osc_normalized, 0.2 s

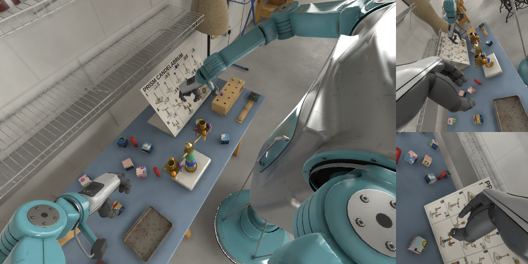R 514 -151 217, 7 -13 -99, 88 48 0, 17, tips 15 24 125, 15 70 125, 6 43 74. L 401 339 363, 0 0 -100, -33 94 0, 40, tips 15 -19 124, 24 -74 126, 6 -74 125. Base. Camera 145 347 875, 31 -46 -83, -85 -52 -3

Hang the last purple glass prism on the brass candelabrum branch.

[-0.013, -0.276, -0.090, -0.030, -0.014, -0.081, 0.65, 0.000, 0.000, 0.000, 0.000, 0.000, 0.000, 0.000, 0.000, 0.000, 0.000, 0.000, 0.000, 0.000, 0.000, 0.000, 0.17, 0.000, 0.000, 0.000, 0.000, 0.000, 0.000, 0.000, 0.000, 0.000, 0.000, 0.000, 0.000]
